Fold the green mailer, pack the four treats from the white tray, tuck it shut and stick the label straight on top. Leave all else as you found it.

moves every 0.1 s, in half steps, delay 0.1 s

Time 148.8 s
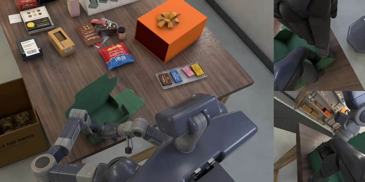C555 R496852422480597516403479507063t515488623i515589628m506543574r490540566l478539560e596846395 L475870433472595483426468441004t516464623i522445623m505446623r490457556l478458550e444793358

Ri500515497e491498493 Lt502467483
R500498498i501514497
hold
Ri501503499
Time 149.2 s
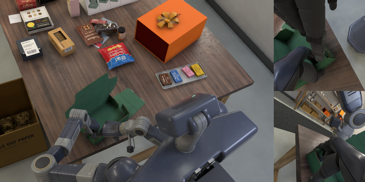C555 R497849421480597516402479507071t515488623i515604624m507543574r490540566l478539560e594846393 L475870433473595484426468441004t516464623i523445623m505446623r490457556l478458550e444793358

hold
R500500498
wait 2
R500498498 Lt501467484i497518491m500514491
hold
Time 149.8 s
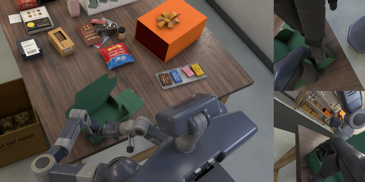C555 R497849421480597516402479507071t515488623i515605624m507543574r490540566l478539560e594846392 L475870433473595484426468440004t516464623i523445623m504446623r490457556l478458550e444793358

Lm501515490
hold
Rt509505502i501504498m500500503 Lm503516490
Rt538527501i503515493m499503520r500498508l500500502
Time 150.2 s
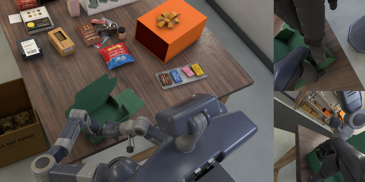C555 R497849421480597516402479507071t517489623i516606623m507543575r490540566l478539560e594846392 L475870433472595484426469440004t516465624i524445623m504446622r490457556l478458550e444793358

Rt558558486i507529483m497537548r498513538l499502521 Lt499466483m501515491
Rt548582466i510532477m497590538r493558552l491531543 Lm500514491
Rt508587453i508521482m499605503r493601523l483568533
Rt482562464i504510490l482579502
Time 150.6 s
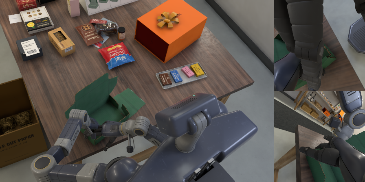C555 R497849421480597516402479507046t580572592i525640601m503626622r484596622l472569604e594846392 L475870433472595484426469440004t516465624i524445623m505446622r490457556l478458550e444793357

Rt482528483r499544481l488552483
R500498502t488508497i498495505m501503496r498513490
Rt495492507i492470523m500470518r498495502l500501499
Rt491477512i491438530m500418515r500452510l504472516
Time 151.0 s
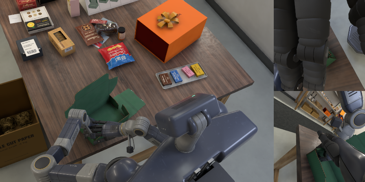C555 R497849421481597515402479506024t558600578i523634607m504645610r487630610l460620588e594846392 L474870433473595483426469441004t516465624i524445623m505446622r490457556l478458550e444793358

Rt482463511i494422520m501403481r502416485l513432507
Rt471456499i498440505m502429452r503422456l516425476
Rt474466493r505460452l510450458
Rt483478495i500490498r502491474l507486466
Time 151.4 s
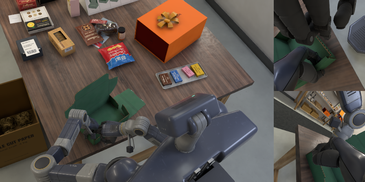C555 R497849421480597516402479507000t535560586i517558627m505546585r490542585l473543583e594846392 L474870433473595484426469440004t516465624i524445623m505446622r490457556l478458550e444793358

Rt493493497i500496499m500499494
Rt496496498i500495499r500500495l501501496
R493498507496496514500i501495499
R481496517493492531500 Lt499466484i496519491m500514493
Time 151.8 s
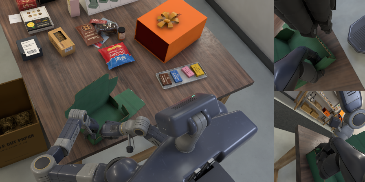C555 R496849422477596514403475506000t522545581i517550625m506544574r490540567l477539560e595846394 L474870433473595484426469440004t516465624i524445623m505446622r490457556l478458550e444793358

R474498524492490541500
R468500521492490541500
R462506512493494529500 Li498518491m498512493
R456512499
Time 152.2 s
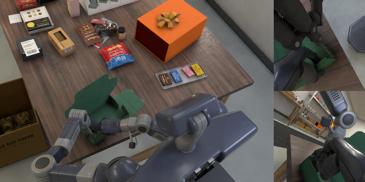C555 R488849426452587507413451502000t521544580i518547624m506544574r490540567l478539560e604847404 L474870433472595484426469441005t515465624i522446623m508445623r490457556l478458550e444793357

R464510494
R485504496
hold
hold
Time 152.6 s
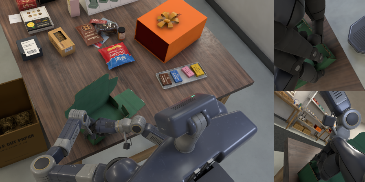C555 R483850425451587507413450502000t521544580i518547624m506544574r490540567l478539560e598847397 L474870433473595484426469440005t515465624i523446623m508445623r490457556l478458550e444793357

R502500498
hold
R500502498
R500510500
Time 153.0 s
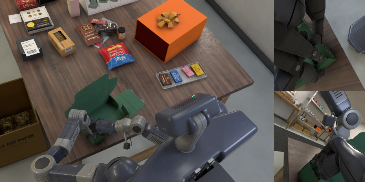C555 R483850425451587507413450502000t521544580i518547624m506544574r490540567l478539560e598847397 L474870433473595484426469440005t515465624i523446623m508445623r490457556l478458550e444793357

R500516502
R502518502
R500524500r500501500
R500526500
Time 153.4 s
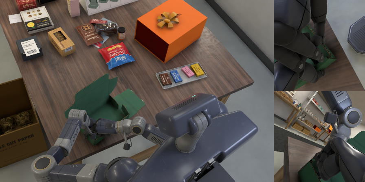C555 R483852426449586508414449502000t521544580i518547624m506544574r490540566l478539560e600847399 L474870433473595484426469440005t515465624i523446623m508445622r490457556l478458550e444794357

R500528498r500501500
hold
hold
Ri499501500
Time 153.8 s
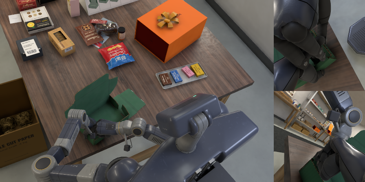C555 R483853426448585509415448502000t521544580i517546624m506544574r490540565l478539560e602847401 L474870433474595483426469440005t515465624i523446623m508445622r490457556l478458550e444794357

Rr500501502 Lt501466483m497512494
Ri499502501
hold
R498512498i499503501
R503498496
R507488495497502495500r500502502
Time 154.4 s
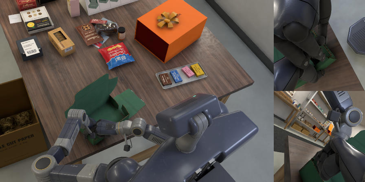C555 R483853425449586508414449502000t521544580i517548625m506544574r490540565l478539560e601847401 L474870433474595483426469440004t515465624i523446623m508446623r490457555l478458550e444794358

R507490495496518499500
R505494495497532506500i500499500
R503496494499538508500r500499499
R501496494498542510500
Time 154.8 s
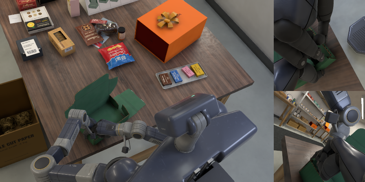C555 R483852425450585515416448516000t521544580i517549625m506544574r490542567l478539560e605847408 L474870433473595483426469440004t515465624i523446623m508446623r490457555l478458550e444793357

R499498494498542510500
R499498494498540510500
R498504498499526506500
R500512500
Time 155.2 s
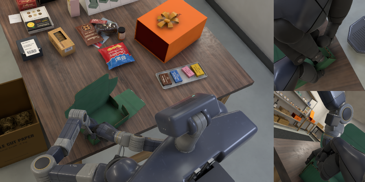C555 R483852424450582528428443540000t521544580i517548625m506544574r490541566l478539560e603847404 L474870433473595484426469440004t515465624i523446623m508446623r490457555l478458550e444793358

R502518502
R502520502
Ri500499500
Lt502466484m497512493
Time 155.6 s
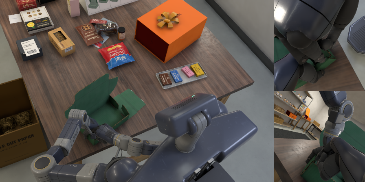C555 R483854425450581529430442541000t521544580i517549625m506544574r490540566l478539560e604847406 L474870433473595484426468440004t515465624i523446623m508446623r490457555l478458550e444793358

hold
Ri500497499 Lm499513492
R500512502 Lm502515491
hold
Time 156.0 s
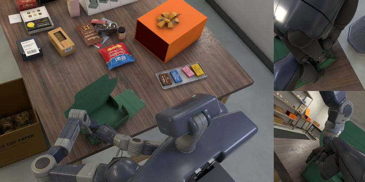C555 R483854425450581529430442541000t521544580i517549625m506544574r490540566l478539560e604847406 L474870433473595484426469441004t515465624i523446623m502447622r490457555l478458550e444793358

hold
R500518500i501497499 Lm500514492
R500522500
R500526500 Lm499513492
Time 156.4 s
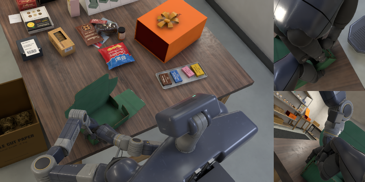C555 R483854425450581529430442541000t521544580i517549625m506544574r490540566l478539560e604847406 L474870433473595484426469440005t516465624i523446623m506446623r490457555l478458550e444793357

R498528500 Lm497512493
R498528500
hold
Ri500495498 Lm501514492
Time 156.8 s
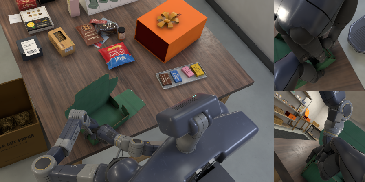C555 R484854424449581530430441541000t521544580i517551625m506544574r490540566l478539560e604847407 L474870433473595484426469440004t515465624i523446623m503447622r490457555l478458550e444794357

Ri500494498 Li497519490m502515491
Ri501493498 Lt501466484m501514492
Ri501493498 Li497518491m498512494
Lt501468486i499516492m499511494
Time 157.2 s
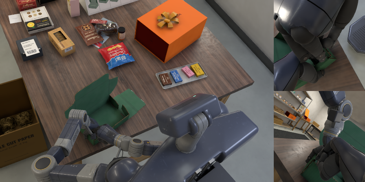C555 R484854425449581530431441541000t521544580i517551625m506544574r490540566l478539560e604847407 L474870433473595484426469441005t514465624i520446623m506446622r490457555l478458550e444794357

Ri501491497 Lt501475490i500513494m500509496
Lt498479493i496512495m498505498
Ri502491497 Lt497481493i495510495m498502499
Ri502490496 Lt499483494i497509496
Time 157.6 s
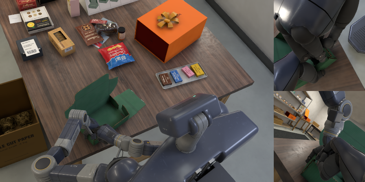C555 R484854425449581530431441541000t521544580i517551625m506544574r490540566l478539560e604847407 L474870433473595484426469440005t515466624i523446623m507446622r490457555l478458550e444794357

Lt500485495i499508497
Ri502489496 Lt500486496i498507497
Ri502487495 Lt500487496m500502499
Li499506498
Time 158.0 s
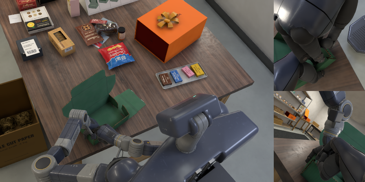C555 R484854425449581530431441541000t521544580i517551626m506544574r490540566l478539560e604847407 L474870433472595484426468441006t514466624i522446623m506446623r490457555l478458550e444793358

Ri502488495 Lt501488497
Li500505499m500502500
R496530499
R496536499i502486495
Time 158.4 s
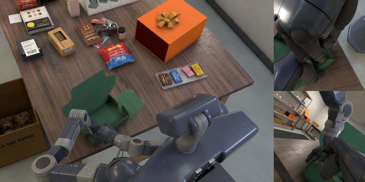C555 R483854425449581530431441541000t521544580i517551625m506544574r490540566l478539560e604847407 L474870433472595483426468441006t514466624i522445623m506445623r490457555l478458550e444793358

R496540499
R496546499i503485494
Ri503484494
R494544501i503483493
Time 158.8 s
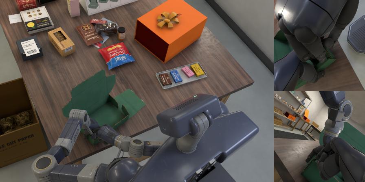C555 R484855424448580530431440541000t521544580i517553626m506544574r490540566l478539560e605847409 L474870433472595484426468441006t515466624i522445623m506445623r490457555l478458550e444793358

Ri501482493
R490544496497500491500i501482493
Ri501480492
R490544496
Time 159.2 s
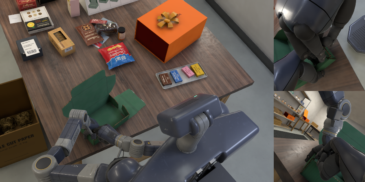C555 R484855425447579530432439541000t521544580i517552626m506544574r490540566l478539560e605847409 L474870433472595484426468441006t515466624i522446623m506445623r490457555l478458550e444794358

Ri504479491
Ri505479491 Lt502484495i499507497m500504498r500500501l500500501
Ri505478491 Lt503471488i498513494m499509494l501501501
Lt505462481i497517491m499514491
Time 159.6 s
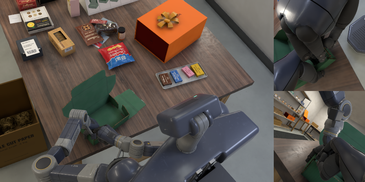C555 R484855424447579530432439541000t521544580i516552626m506544574r490540566l478539560e605847409 L474870433472595484426468441006t515466624i522446623m506445623r490457556l478458551e444793358

Ri505477490 Li497518491
Ri505477489e496500499 Lm501514492
Ri505476489 Lt503462480m503514491r500500499l500499500
Re494498511
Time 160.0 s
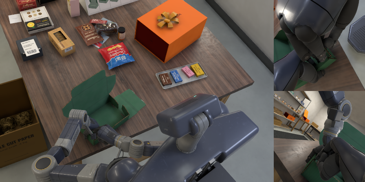C555 R484855425447579531432439541000t521544580i517551626m506544574r490540566l478539560e605847410 L474870433472595485426469440004t516466624i524446623m502447622r490457557l478459551e444794357

Ri506475488e492498523 Li495518490m502514492
Re490496535 Lm498512494
Ri506475488e489494547
Ri506475487e482490560 Lt505463481m501514492
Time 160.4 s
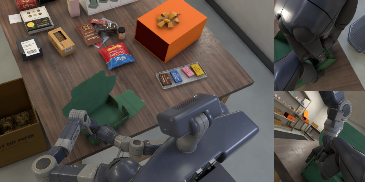C555 R484855425447579531432439541000t521544580i517551625m506544574r490540566l478539560e603845419 L474870433472595484426469440004t515465624i523446623m503446622r490457556l478458551e444794357

Ri506474487e477484567 Lm503515491
Re473480571
Ri507473486e467474570 Lt504463481i496519490m500513493
Re463470567
